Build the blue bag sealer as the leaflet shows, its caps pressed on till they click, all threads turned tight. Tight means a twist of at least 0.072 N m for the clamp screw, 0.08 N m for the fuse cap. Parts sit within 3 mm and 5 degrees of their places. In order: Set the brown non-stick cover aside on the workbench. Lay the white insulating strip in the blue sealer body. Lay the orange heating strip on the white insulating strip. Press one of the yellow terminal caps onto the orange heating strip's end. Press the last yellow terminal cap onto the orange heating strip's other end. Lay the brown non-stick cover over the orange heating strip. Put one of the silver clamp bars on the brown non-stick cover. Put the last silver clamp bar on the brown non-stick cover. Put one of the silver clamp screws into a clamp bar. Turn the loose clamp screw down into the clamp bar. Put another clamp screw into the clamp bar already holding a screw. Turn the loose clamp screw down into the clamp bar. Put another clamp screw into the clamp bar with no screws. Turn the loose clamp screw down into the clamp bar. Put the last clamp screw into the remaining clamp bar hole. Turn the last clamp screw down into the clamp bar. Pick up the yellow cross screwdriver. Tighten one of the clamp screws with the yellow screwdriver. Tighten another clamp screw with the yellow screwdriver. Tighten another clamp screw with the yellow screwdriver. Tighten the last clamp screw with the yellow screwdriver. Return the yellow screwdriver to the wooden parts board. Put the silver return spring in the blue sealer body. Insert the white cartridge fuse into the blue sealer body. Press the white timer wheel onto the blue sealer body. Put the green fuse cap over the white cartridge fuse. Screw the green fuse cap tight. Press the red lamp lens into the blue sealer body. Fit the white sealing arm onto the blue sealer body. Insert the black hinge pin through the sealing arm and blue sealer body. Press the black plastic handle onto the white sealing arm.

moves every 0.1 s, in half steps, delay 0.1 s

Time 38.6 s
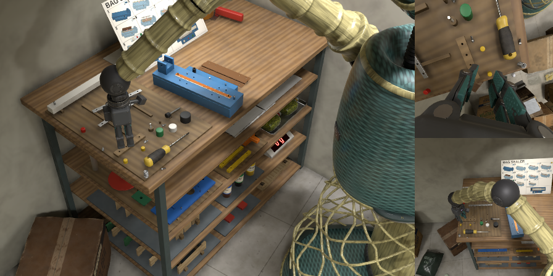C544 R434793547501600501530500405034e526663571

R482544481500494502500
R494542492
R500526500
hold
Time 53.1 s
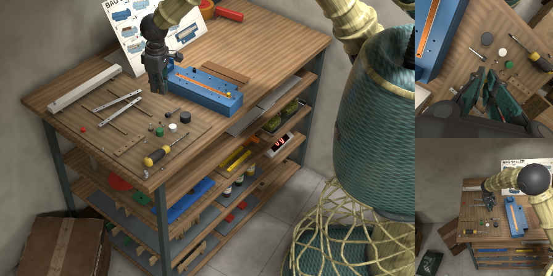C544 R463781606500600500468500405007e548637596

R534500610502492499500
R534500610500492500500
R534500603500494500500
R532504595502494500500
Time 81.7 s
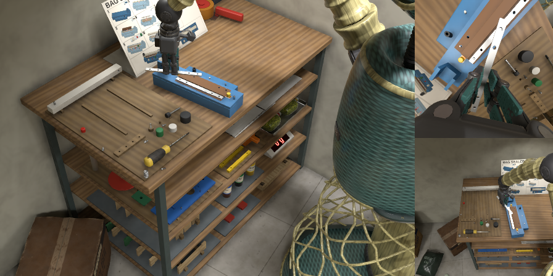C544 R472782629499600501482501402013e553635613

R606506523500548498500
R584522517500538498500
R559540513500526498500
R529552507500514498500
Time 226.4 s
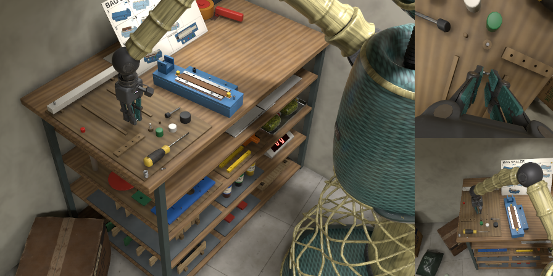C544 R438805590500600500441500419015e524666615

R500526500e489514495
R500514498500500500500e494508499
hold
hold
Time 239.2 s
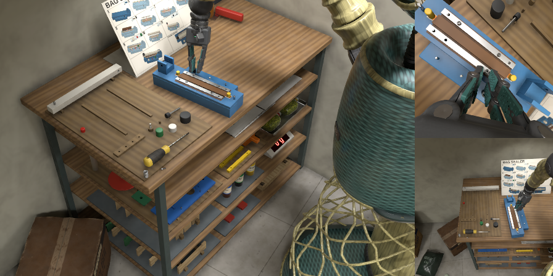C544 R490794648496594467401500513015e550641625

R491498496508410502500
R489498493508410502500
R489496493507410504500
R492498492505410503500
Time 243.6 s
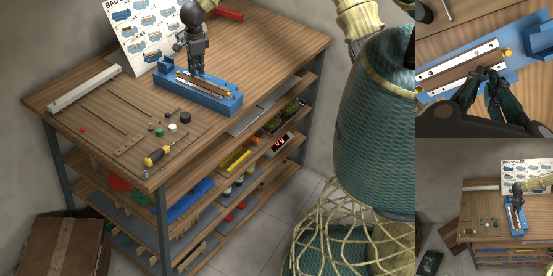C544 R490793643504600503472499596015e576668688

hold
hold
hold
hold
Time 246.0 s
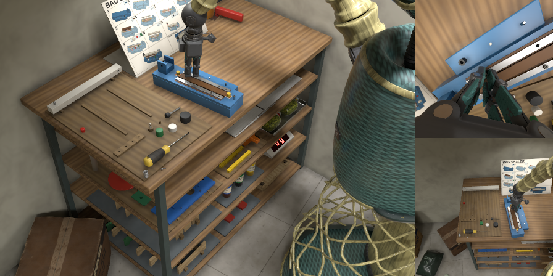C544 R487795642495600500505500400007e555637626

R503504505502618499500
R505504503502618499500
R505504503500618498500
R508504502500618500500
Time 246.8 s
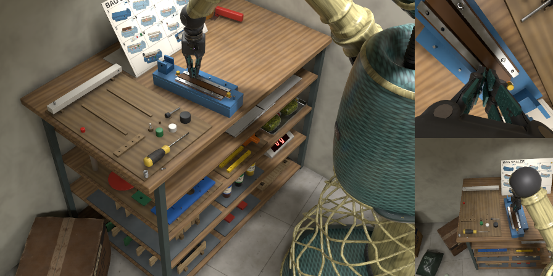C544 R489796644501600505401500512007e539645583

R506498493500604498500
R506496493500590498500e484526457
R503494495500566500500e495510480
R503494495500540500500e501500496
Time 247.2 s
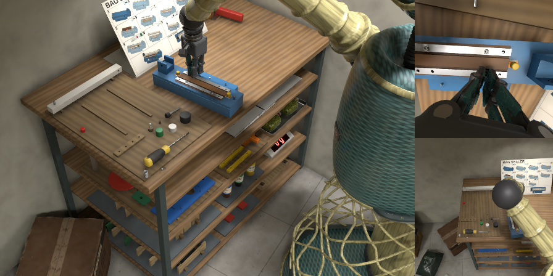C544 R490796643505600503437501578007e534654569

R501492496500520500500
hold
hold
R500492498500498500510
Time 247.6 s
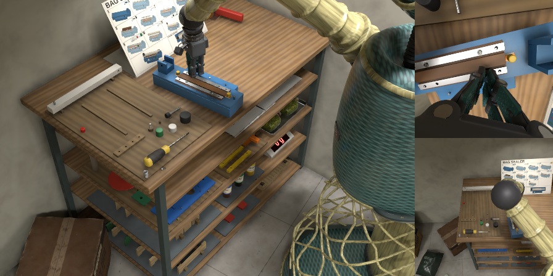C544 R491796643506600502454500589007e534654568

R500492498500498500507
hold
hold
R500502500500498500500
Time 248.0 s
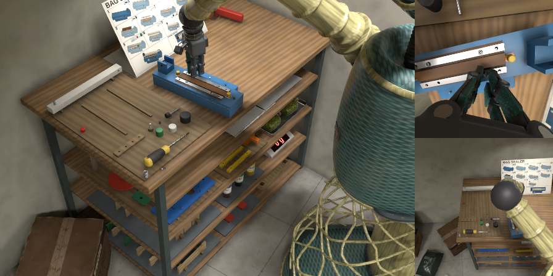C544 R491795642506600503453500588014e534654567

R500500500500488500500
R500500500500472500500
R499500504500448500500
R497500505500424500500
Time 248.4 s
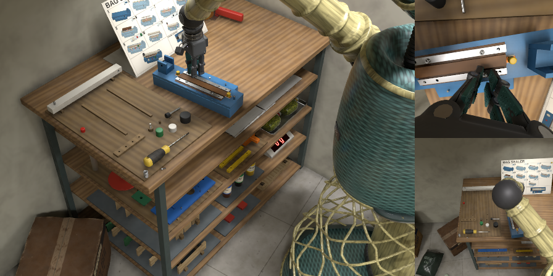C544 R491795643505600503445500583014e535653569

R495498505500402500500
R493500502500390500500
R494500500500384502500
R492500500498384501500
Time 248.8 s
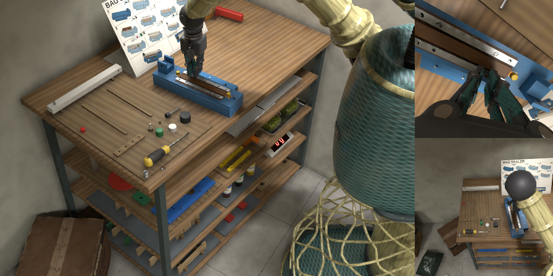C544 R489795644503600505405501530014e540645584

R492498500500384500500
R492498498500384500500
R494500492500384500500
R494500492500384500500
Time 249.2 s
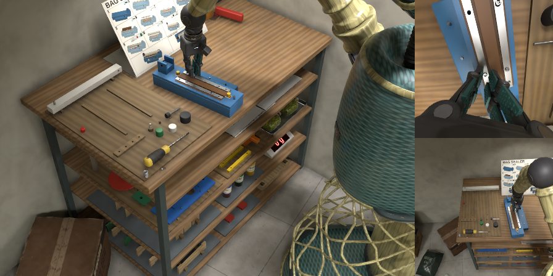C544 R488795644498600505416501446014e548638605

R496500493500384500500
R496500491500384502500
R500500492500384502500
R502500492500384500500
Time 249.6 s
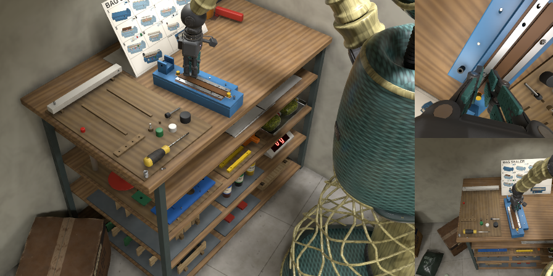C544 R486795642495600501487501401014e555637625

R502500492500384500500
R504500491500384500500
R506500493500384500500
R507500496500384500500
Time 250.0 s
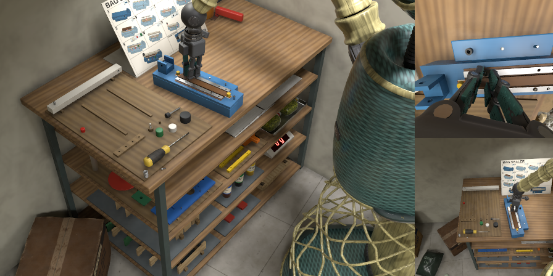C544 R487795640496600497575501434014e564643652

R509500498500384500500
R509500498500384500500
R509500498500384500500
R508500500500384500500
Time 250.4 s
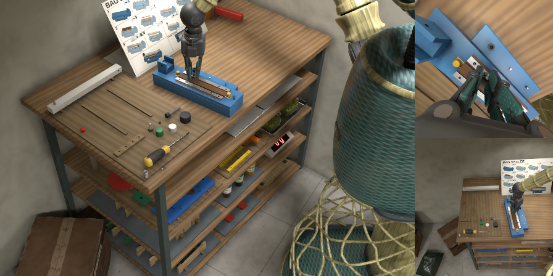C544 R488794640500600496600500504014e569650667

R507502504500384500500
R507502504500384500500
R507500506500384500500e518556558
R505500505500386500500e518554552
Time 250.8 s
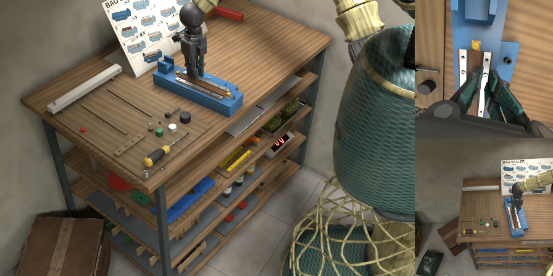C544 R490795641503600498562500579014e574662682

R502500507500396500500
R501500504500410500500
R500498502500436500500
R500500500500462500500
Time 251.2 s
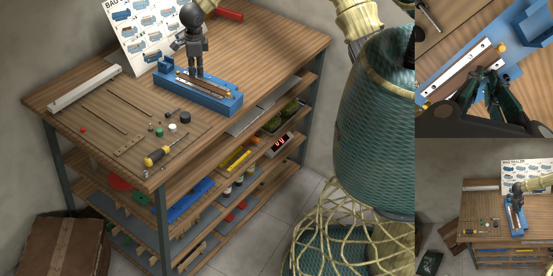C544 R490795643504600502484499599014e577673692

R500500500500482500500
hold
hold
hold
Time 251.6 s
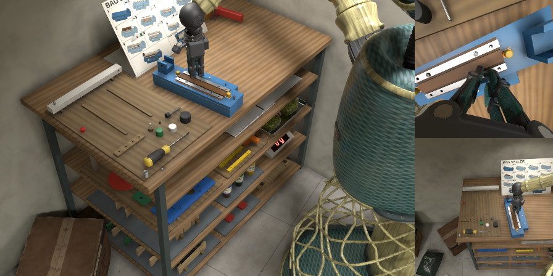C544 R490795643504600502472499596014e577673693

R500498498500500500485
hold
hold
hold
R500500498500506500500
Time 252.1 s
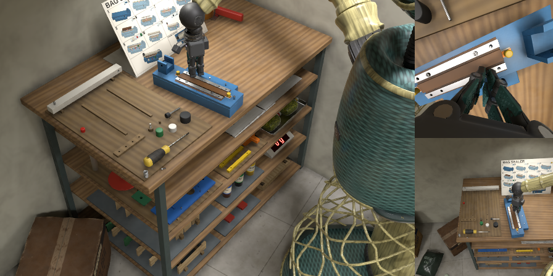C544 R490795644504600502472499596007e577673693

R500500498500518500500
R501500496500540500500e496492493
R500500494500566500500
R500500492500588500500
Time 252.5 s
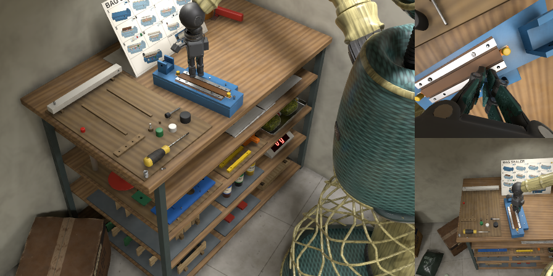C544 R490795643504600502487499599007e577672692

R498500491500604498500e487460464
R496500491500614498500e486458459
R494500492500616500500
R494500492500616500500
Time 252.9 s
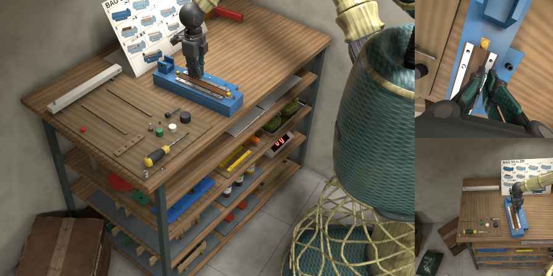C544 R490795642504600498557500582007e575664685

R493500494500616500500
R493500496500616498500
R492500498500618498500
R492500500502618499500
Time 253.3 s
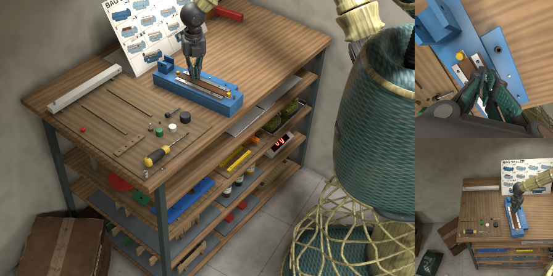C544 R489795641500600495599500510007e570653670

R492500500502616499500
R493500502500616498500
R495500505500616500500
R497500505502616500500
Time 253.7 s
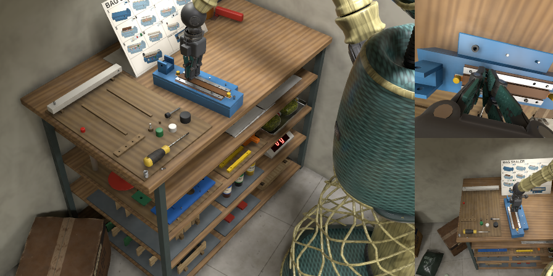C544 R487795641496600496564500423007e562641645

R497500505502616499500
R499500506500616498500
R500500506500616498500
R502500507500616498500
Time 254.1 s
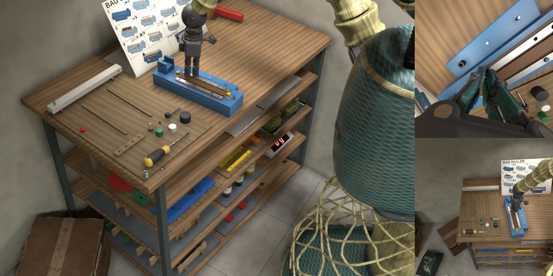C544 R486795642495600500493500400007e556638629

R505500505500616498500e464504404
R505500503500616498500
R507500504500616498500
R508500502502616499500
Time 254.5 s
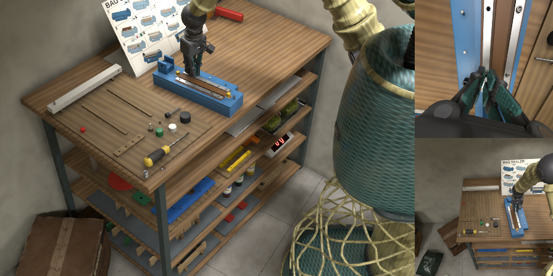C544 R487796644497600503419500441007e549638609

R508500500502616499500
R509500498500616498500
R507500496500616498500
R508500494500610498500
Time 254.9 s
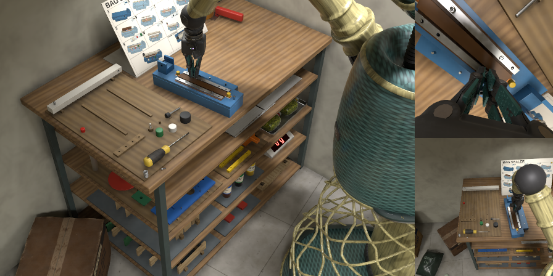C544 R489796644502600504406500534007e539646583

R506500493500598498500
R503500495500576498500
R503500495500550498500
R501500496500528500500
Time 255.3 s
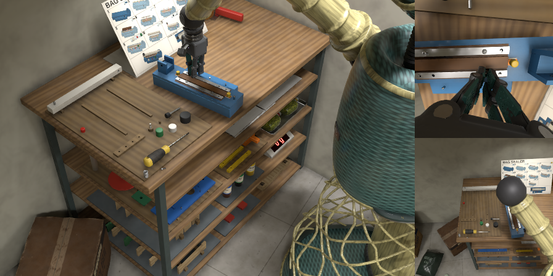C544 R491796643505600503443501582007e535652572

hold
hold
R500500498500498500510
R500500498500498500507
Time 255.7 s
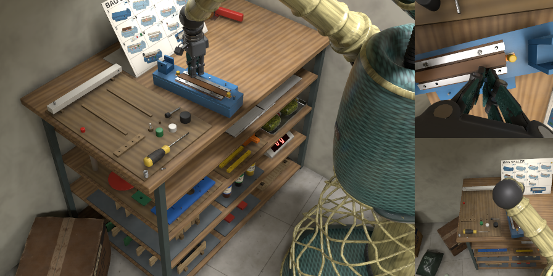C544 R491796643505600502454500589007e534654569

hold
hold
R502500500500498500500
R500498502500488500500
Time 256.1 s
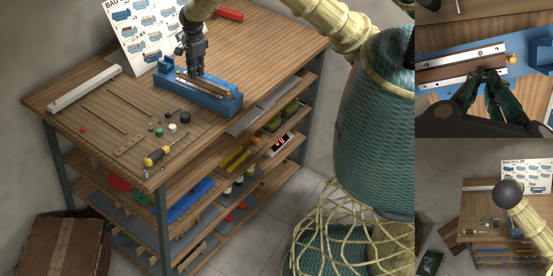C544 R491796642505600502453500588014e534653569

R500498502500472500500
R499498504500446500500
R497500503500422500500
R495500505500404500500
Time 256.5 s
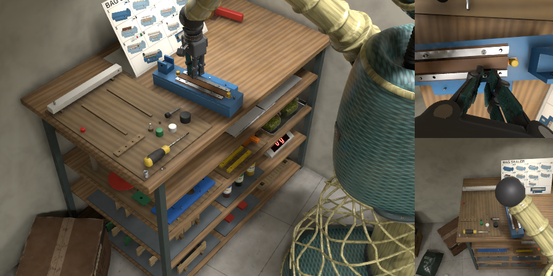C544 R490796643504600504430501571014e537649577

R493500502500390500500
R493498502500384500500
R492498500500384502500
R492498498500384502500
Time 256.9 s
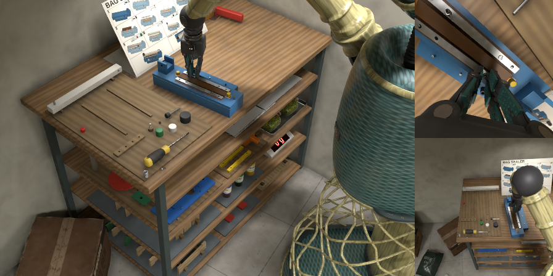C544 R489796644501600505400501497014e544641596

R493500496500384500500
R493500496500384500500
R493500494500384500500
R496498493500384500500
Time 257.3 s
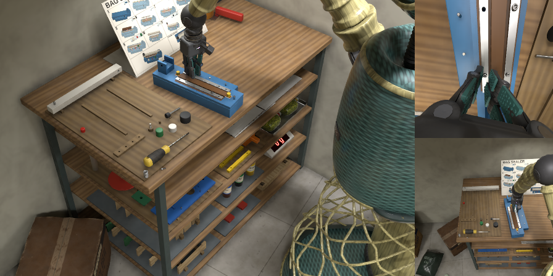C544 R487796643497600504430501429014e550638611

R498498491500384500500
R501498490500384502500
R501500490500384502500
R502500492500384500500
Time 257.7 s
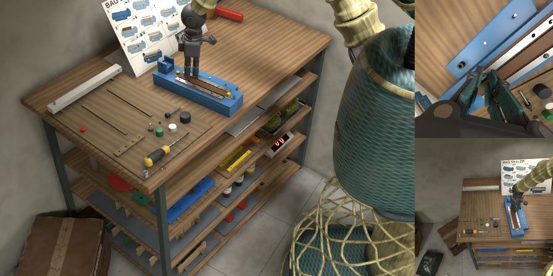C544 R486795642495600500509501400014e557638632

R504500493500384500500
R506500493500384500500
R507500496500384500500
R509500498500384500500
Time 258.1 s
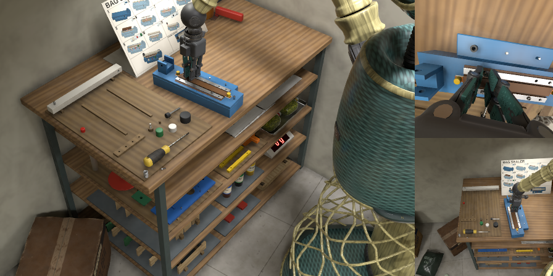C544 R487795640497600496588501452014e566646659

R509500498500386500500
R509500498500386500500
R508500500500384500500
R509500504500384500500
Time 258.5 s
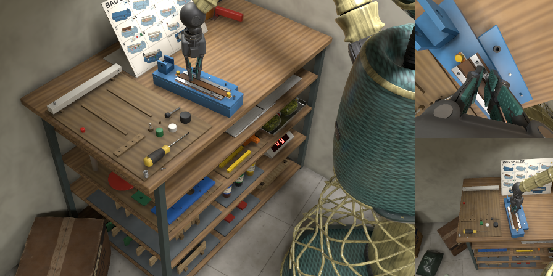C544 R489795640501600496597500524014e571654673

R507500506500384500500
R507500506500384500500
R505500505500384500500e514552549
R503500505500394500500
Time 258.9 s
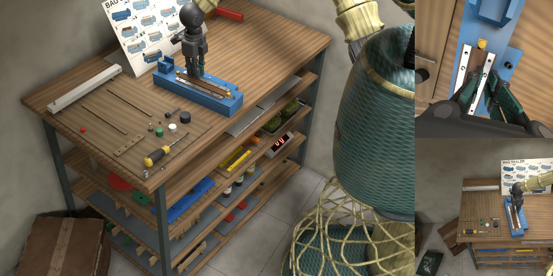C544 R490795642504600499544499590014e575666686

R501500504500410500500
R500500502500436500500
R500500500500462500500
R500498500500482500500
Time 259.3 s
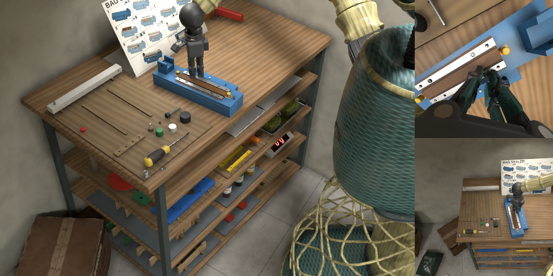C544 R490795643504600502477499597014e577673693

hold
hold
R500500498
R500500498500500500485
hold
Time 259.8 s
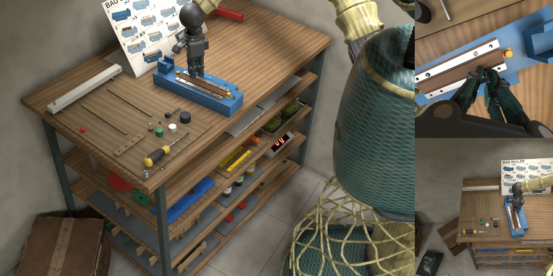C544 R490795643504600502472499596014e577674693

hold
hold
R500498498500502500500
R500498498500512500500e500502502
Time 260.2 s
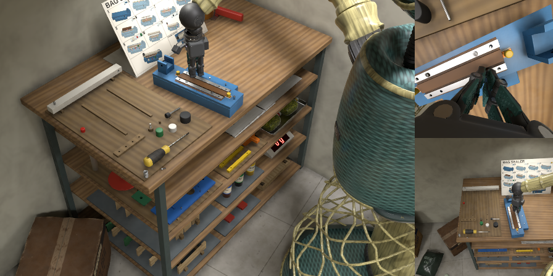C544 R490795643504600502472499596007e577674693

R501498496500528500500
R501498494500552500500
R500498492500576500500
R498498491500598500500e491466469
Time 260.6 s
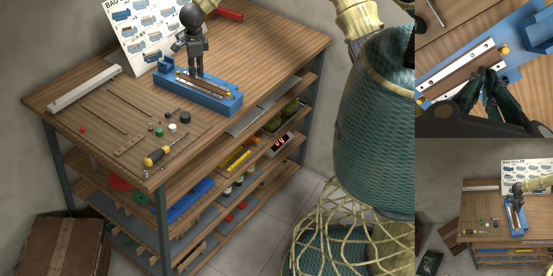C544 R490795643504600501493499600007e577672692

R498498491500610500500e489460462
R496498491500616500500e485452453
R494498492500616498500e481448446
R494498492500616498500e479446437
